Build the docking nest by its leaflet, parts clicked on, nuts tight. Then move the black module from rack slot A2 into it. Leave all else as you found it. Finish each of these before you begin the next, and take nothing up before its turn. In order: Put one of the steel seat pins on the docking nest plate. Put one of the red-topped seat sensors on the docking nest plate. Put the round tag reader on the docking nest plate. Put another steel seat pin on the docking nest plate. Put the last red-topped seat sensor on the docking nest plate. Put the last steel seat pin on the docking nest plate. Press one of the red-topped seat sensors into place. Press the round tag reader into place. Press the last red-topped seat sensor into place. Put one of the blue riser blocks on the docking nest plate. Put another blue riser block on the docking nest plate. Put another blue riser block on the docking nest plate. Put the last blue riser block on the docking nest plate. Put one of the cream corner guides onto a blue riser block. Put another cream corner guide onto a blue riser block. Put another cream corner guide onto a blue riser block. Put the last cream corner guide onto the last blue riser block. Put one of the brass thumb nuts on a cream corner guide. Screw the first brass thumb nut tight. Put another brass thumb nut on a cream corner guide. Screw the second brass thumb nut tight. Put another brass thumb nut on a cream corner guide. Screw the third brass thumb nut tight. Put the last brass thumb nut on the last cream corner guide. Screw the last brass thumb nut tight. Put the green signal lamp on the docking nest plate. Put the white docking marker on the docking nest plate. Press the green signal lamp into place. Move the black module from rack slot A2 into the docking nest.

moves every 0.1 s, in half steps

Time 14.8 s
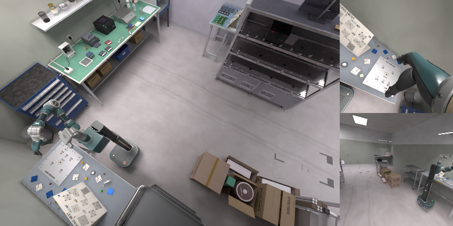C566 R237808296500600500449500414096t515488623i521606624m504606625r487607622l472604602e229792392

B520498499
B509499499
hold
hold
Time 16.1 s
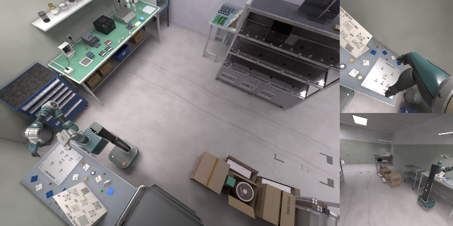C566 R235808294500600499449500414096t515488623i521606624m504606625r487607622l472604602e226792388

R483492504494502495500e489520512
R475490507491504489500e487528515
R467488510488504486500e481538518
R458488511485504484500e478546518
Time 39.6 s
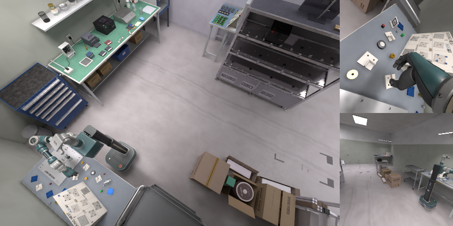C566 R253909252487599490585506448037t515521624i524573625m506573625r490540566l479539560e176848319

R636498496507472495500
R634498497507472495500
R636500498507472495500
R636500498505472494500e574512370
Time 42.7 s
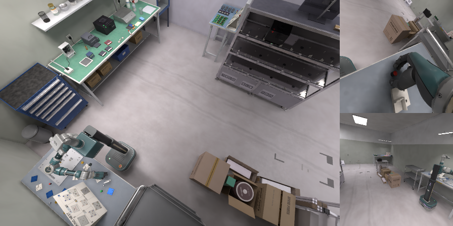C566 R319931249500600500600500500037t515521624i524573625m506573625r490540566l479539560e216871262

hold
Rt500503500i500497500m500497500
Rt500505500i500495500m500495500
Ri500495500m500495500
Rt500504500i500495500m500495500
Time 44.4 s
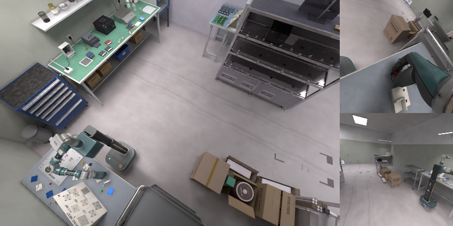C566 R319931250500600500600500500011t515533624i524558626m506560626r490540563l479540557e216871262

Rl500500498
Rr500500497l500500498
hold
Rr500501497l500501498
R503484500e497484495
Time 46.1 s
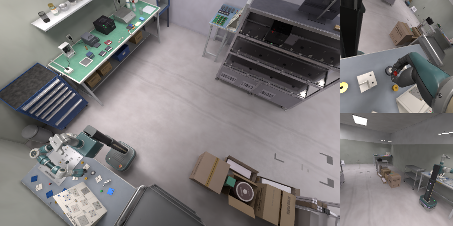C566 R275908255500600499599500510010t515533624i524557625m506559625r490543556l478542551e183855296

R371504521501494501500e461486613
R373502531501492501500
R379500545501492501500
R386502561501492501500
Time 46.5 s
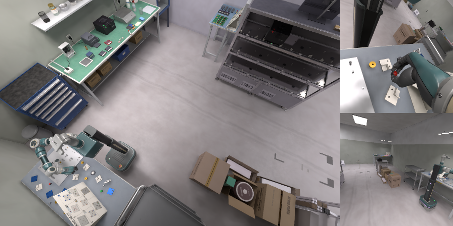C566 R246909262501600499599499516010t515533624i524557625m506559625r490543556l478542551e176852320

R391502574500492503500
R394504579500492503500
R395504581501494501500
R405520573501492501500
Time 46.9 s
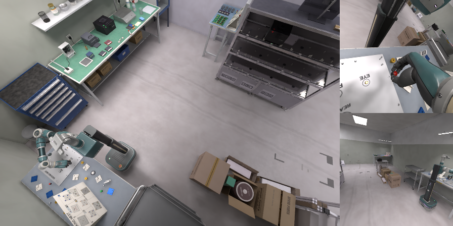C566 R224909277501600499598500521010t515533624i524557625m506559625r490543556l478542551e177850344

R422546559501492501500
R450566541503492503500
R477570520e501508501
R497554506501496501500e497502492
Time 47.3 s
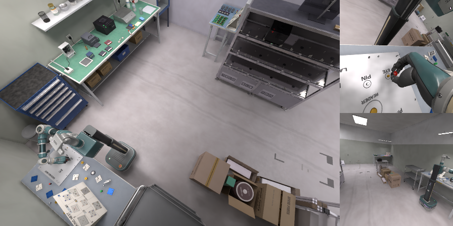C566 R213920286500600500597500525010t515533624i524557625m506559625r490543556l478542551e178850352

R503526500e498502493
hold
hold
hold
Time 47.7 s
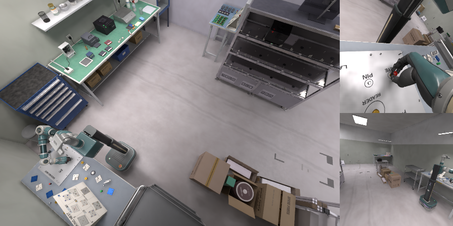C566 R213923286500600500597500526010t515533624i524557625m506559625r490543556l478542551e178850351

R501504501501500499500
R501508501501500496500
R503512503
R504512501
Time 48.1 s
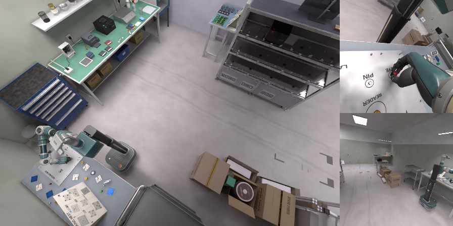C566 R213925286502600500596498526010t515533624i524557625m506559625r490543556l478542551e178851350

R503514500
R503514500
hold
hold
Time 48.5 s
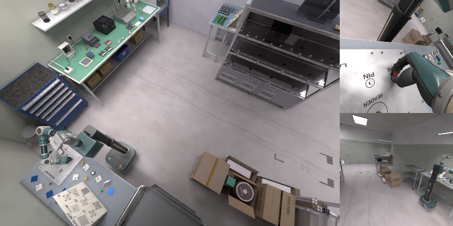C566 R213927286502600500596498526010t515533624i524557625m506559625r490543556l478542551e178851350

hold
Rt500509497i499496498m500496498
Rt500503499i500499499m500498499
Rt500499500i500501500m500501500
Rt500499500i500501500m500501500
Rt500498500i500502500m500502500
Rt500498500i500503500m500503500
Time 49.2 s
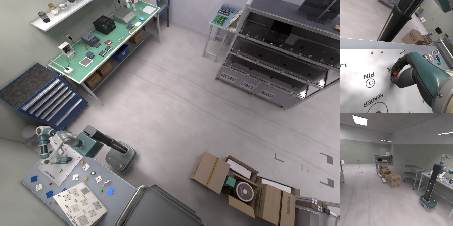C566 R213927286502600500596498526014t515531624i524558625m506560625r490543556l478542551e178852350

Rt500494500i500508500m500506500r500499501l500499501
Rt500490500i500513500m500511500r500500503l500498504
Rt500486500i500516500m500515500r500498506l500499503
Rt500483500i500518500m500517500r500499503l501498503
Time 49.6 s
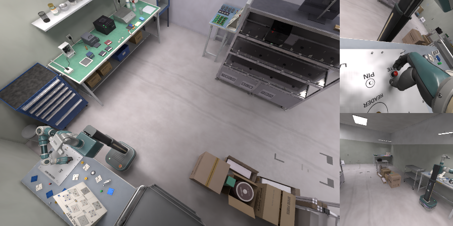C566 R213927286502600500596498526041t515519624i524574625m506574625r490542560l478540555e178852350

Rt500484500i500516500m500516500r500497504l501498503
Rt500490500r500498504
Rt500496500
Rr500500502l501500502
Rr500501501
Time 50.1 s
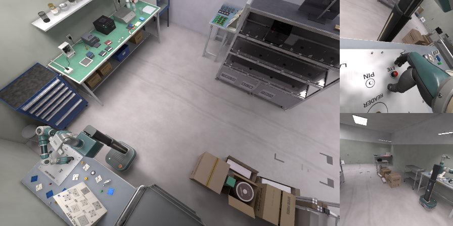C566 R213927286502600500596498526066t515506624i524587625m506587625r490540565l479538558e178852350

Rr500501501
Rl500501501
hold
R501494501
R501472501
R506444500
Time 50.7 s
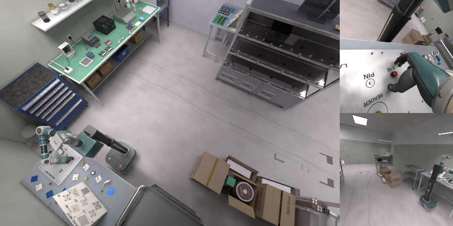C566 R212925286502600500596498526066t515506624i524587625m506587625r490540566l479539559e178851350

R522422490
R543418482
R575440468
R601470456e487504434
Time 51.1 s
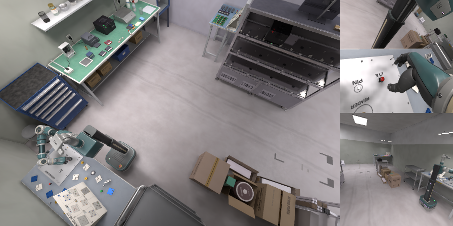C566 R220911283502600500597498526066t515506624i524587625m506587625r490540566l479539559e177849348

R618490450500500500500e487510410
R619496448e492514398
R621500450499500501500e498516388
R621500450
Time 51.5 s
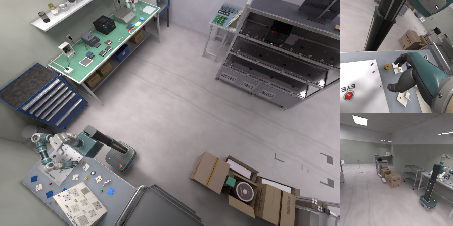C566 R240910274501600501596499526066t515506624i524587625m506587625r490540566l479539559e175852327

R622500448
R622500448
R621500450e540512372
R618502450
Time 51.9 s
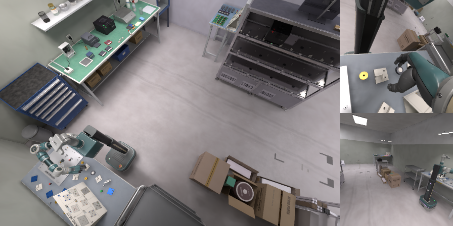C566 R267910262500600501596500526066t515506624i524587625m506587625r490540566l479539559e181855300

R611506452
R600516458
R569530471
R537542485499502501500
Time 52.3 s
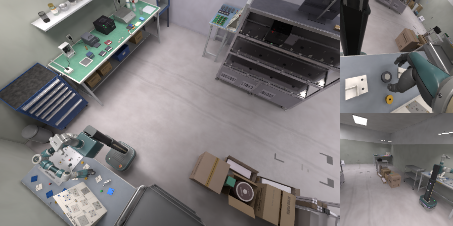C566 R286913253500600501596500526066t515506624i524587625m506587625r490540566l479539559e192859280

R515532495
hold
hold
hold
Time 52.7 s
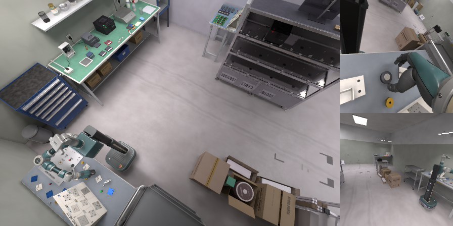C566 R288917252500600500597500526066t515506624i524587625m506587625r490540566l479539559e194861279

R500524500e499508504
R497546500e502522507
R497560500e505530507
R500556500e502526507
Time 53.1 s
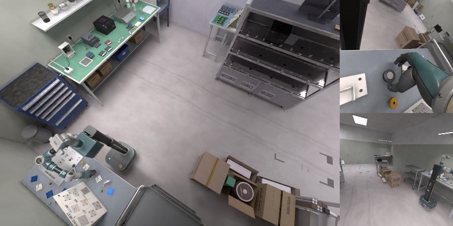C566 R287924252500600500597500525066t515506624i524587625m506587625r490540566l479539559e194865280

R501546501
R501534501
R501518501
hold
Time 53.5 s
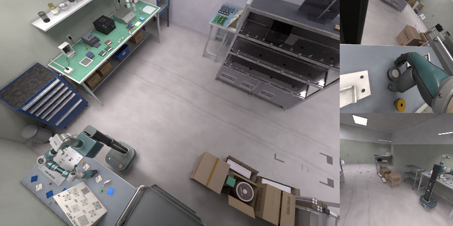C566 R287931252500600500597500526066t515506624i524587625m506587625r490540566l479539559e195868280

R503500500
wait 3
Rt500503500i499496500m500497500
Rt500505500i499494500m500495500
Rt500505500i500494500
Rt500505500i500495500m500495500
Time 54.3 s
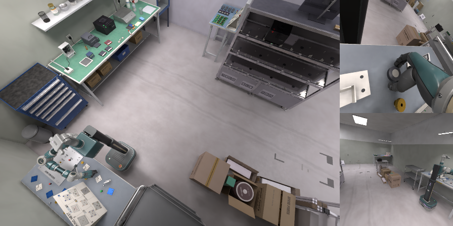C566 R287931252500600500597500526057t515510624i523582625m506583625r490540566l479539559e195868280

Rt500504500i500495500m500495500
Rt500504500i500495500m500495500
Rt500504500i500495500m501495500
Rt500504500i500496500m501495500
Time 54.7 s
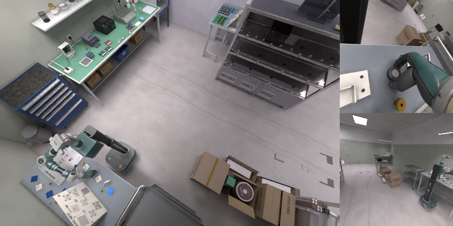C566 R287931252500600500597500526047t515515624i524576625m506577625r490540566l479539559e195868280

Rt500504500i500495500m500495500
Rt500499500i500501500m500499500
Rt500505500i500499500m500499500
Rt500510499i499497500m500497499r500500497l500500498
Rt501514498i499494499m500495498l501500497
Rm500494498r500500497
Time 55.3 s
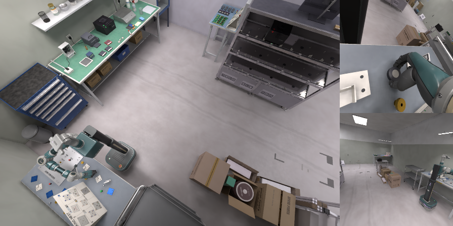C566 R287931252500600500597500526043t515517624i523575626m506575625r490540564l479539558e195868280

Rt501514498i500492499m500492499r500500497l501501497
Rr500500497
Rr500500497l500500498
Rr500500497l500500498
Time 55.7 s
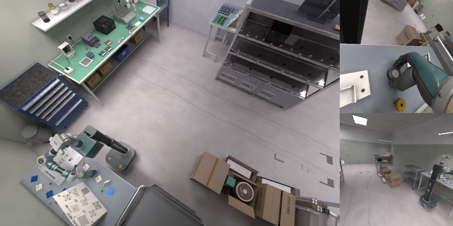C566 R287931252500600500597500526042t515517624i524574626m507574626r490540561l479540555e195868280

R501486501
R503458500m499493498r500501498l500501498
R499426501
R489402503
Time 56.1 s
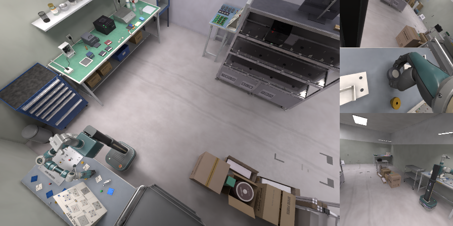C566 R287924252500600500597500526042t515517625i524573626m506574626r490541558l479540552e194864280

R461408511m500493498r500501498l500501499e465446530
R423434523e447454568
R391466531e438470602
R377486535r499502499e441484619
